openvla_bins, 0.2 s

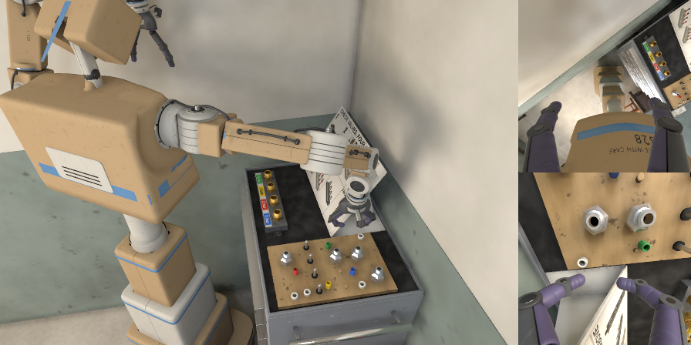R 291 174 1139, 5 67 74, -100 2 5, 42, tips 0 -35 136, 0 24 131. L -340 -358 1122, 6 78 63, 91 22 -36, 126, tips 0 75 146, 0 -74 147. Base. Camera 941, -6 -78 -63

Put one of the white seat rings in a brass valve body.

152 136 138 131 116 117 67 128 130 127 128 128 128 128 128 128 128 128 128 255 128 128 128 128 128 128 128 128 128
